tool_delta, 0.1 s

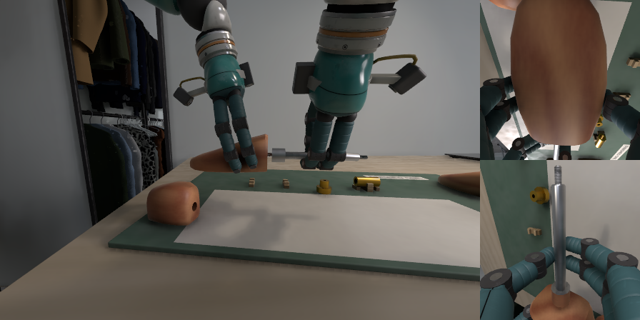R 113 42 280, 5 83 55, -9 55 -83, 5, tips 0 -11 145, 12 11 146, -12 10 147. L 9 43 293, 28 96 -4, 13 0 99, 75, tips 0 47 145, 12 -46 146, -12 -44 146. Base. Head 0 10. Camera 144, 0 18 98, 100 0 0

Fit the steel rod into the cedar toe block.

R496500500500500500495t500514494i500488495m500486494 L500500500500500500485t500454486i500539492m500539491 B500500500 E500500
